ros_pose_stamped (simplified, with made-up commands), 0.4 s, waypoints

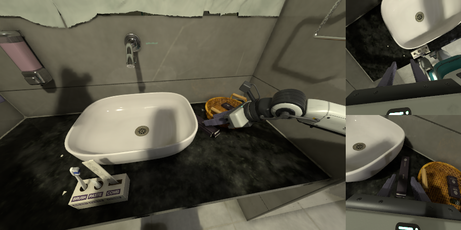R 525 -206 835, 58 40 -71, 57 -82 0, 54. L 350 320 1082, 0 0 -100, -27 -96 0, 50. Base. Head -4 40. Camera 155 -6 1185, 76 -5 -64, -7 -100 0
right_pose: {position: {x: 0.5247, y: -0.2061, z: 0.8347}, orientation: {x: -0.882, y: -0.275, z: -0.365, w: 0.115}}
right_gripper: {position: 0.0543}
left_pose: {position: {x: 0.3496, y: 0.3201, z: 1.0820}, orientation: {x: -0.991, y: 0.135, z: 0.001, w: 0.000}}
left_gripper: {position: 0.0499}
base: {forward: 0.0000, left: 0.0000, turn_left: 0.000}
head: {pan: -0.069, tilt: 0.699}

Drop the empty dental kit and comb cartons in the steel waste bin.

right_pose: {position: {x: 0.5397, y: -0.1966, z: 0.7745}, orientation: {x: -0.883, y: -0.275, z: -0.363, w: 0.114}}
left_pose: {position: {x: 0.3497, y: 0.3200, z: 1.0818}, orientation: {x: -0.991, y: 0.135, z: 0.001, w: 0.000}}
head: {pan: -0.066, tilt: 0.699}
